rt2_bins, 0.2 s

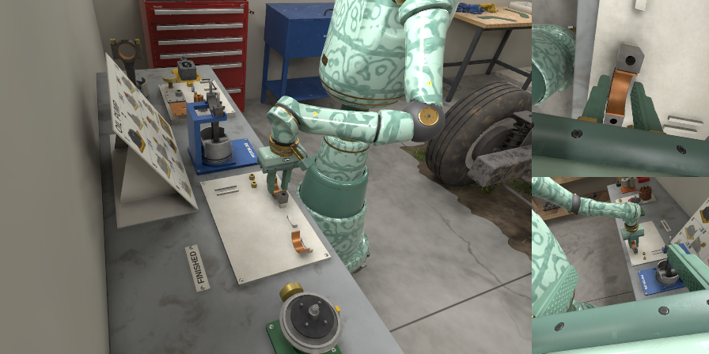R 365 -49 450, -17 90 -40, 98 21 6, 110. L 324 395 33, 0 0 -100, 96 29 1, 28. Base. Camera 460 1061 612, -12 -77 -63, -99 9 8

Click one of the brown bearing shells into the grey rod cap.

0 128 128 128 128 128 128 0 128 128 128 128 128 128 191 128 128 128
